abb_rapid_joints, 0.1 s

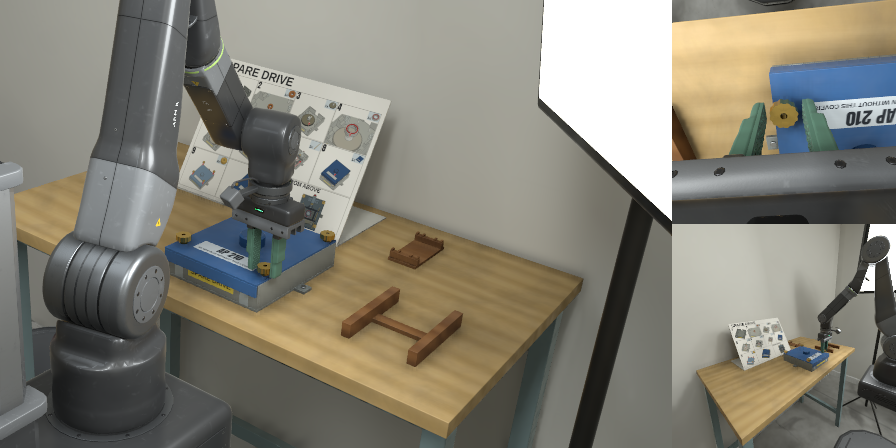R joints -13 26 112 0 42 13, 415 15 73, 0 0 -100, 1 100 0, 34. Torso joints 467. Base. Camera -607 -710 716, 79 46 -41, 54 -84 9
MoveAbsJ [-12.8,25.8,111.7,0.3,42.2,13.3], vmax, fine, tool0;
g_MoveTo 34.4;
Set_torso [467.0];
Set_base [0.0,0.0,0.0];

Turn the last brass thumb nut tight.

MoveAbsJ [-12.8,26.0,111.5,0.4,42.4,-12.3], vmax, fine, tool0;
Set_base [0.0,-0.1,0.0];
